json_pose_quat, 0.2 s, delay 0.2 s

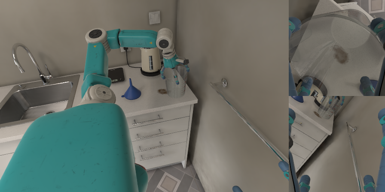R 408 -57 1162, 4 100 -7, 99 -5 -11, 126, tips 0 -73 123, 72 0 123, 0 72 123, -72 0 123. L 403 531 1118, 30 14 -94, -16 -97 -19, 114, tips 0 63 124, 65 0 122, 0 -64 122, -63 0 123. Camera 149 -162 1558, 9 78 -62, 98 -19 -10
{"right": {"position": [0.408, -0.057, 1.162], "rotation": [0.498, -0.556, -0.476, -0.466], "gripper": 0.126, "thumb": [0.000, -0.073, 0.123], "index": [0.072, 0.000, 0.123], "middle": [0.000, 0.072, 0.123], "ring": [-0.072, 0.000, 0.123]}, "left": {"position": [0.403, 0.531, 1.118], "rotation": [0.085, -0.982, 0.092, -0.143], "gripper": 0.114, "thumb": [0.000, 0.063, 0.124], "index": [0.065, 0.000, 0.122], "middle": [0.000, -0.064, 0.122], "ring": [-0.063, 0.000, 0.123]}}

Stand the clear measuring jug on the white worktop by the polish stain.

{"left": {"position": [0.401, 0.615, 1.084], "rotation": [0.078, -0.991, 0.036, -0.107], "gripper": 0.099, "thumb": [0.001, 0.052, 0.125], "index": [0.032, -0.008, 0.122], "middle": [0.005, -0.029, 0.122], "ring": [-0.032, -0.007, 0.123]}}
